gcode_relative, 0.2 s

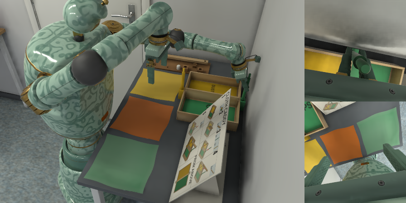R 412 11 398, 0 0 -100, 0 -100 0, 110. L 724 395 138, 43 5 -90, 13 -99 0, 15. Base. Camera 714 -744 971, -30 69 -66, 92 39 0

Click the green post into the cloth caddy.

T2 G91 G1 X-0.3 Y-0.1 Z-8.8 A0.0 B0.0 C0.0 S0.0
